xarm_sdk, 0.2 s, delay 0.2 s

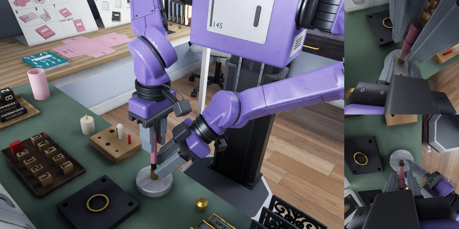R 556 44 130, 0 0 -100, -100 2 0, 27. L 545 54 58, 57 -48 -67, -64 -77 0, 34. Base. Camera 925 370 528, -67 -50 -55, -61 79 3
right.set_servo_cartesian([555.9, 43.9, 129.6, -179.8, 0.2, -91.3])
right.set_gripper_position(240)
left.set_servo_cartesian([545.4, 54.0, 58.5, 180.0, -48.0, -40.1])
left.set_gripper_position(311)
base.move(0.0, 0.0, 0.0)

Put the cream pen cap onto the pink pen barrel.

right.set_servo_cartesian([556.4, 44.2, 143.0, -179.8, 0.2, -87.8])
left.set_servo_cartesian([533.1, 64.5, 72.3, 179.9, -48.0, -40.0])
base.move(-0.1, 0.0, 0.0)
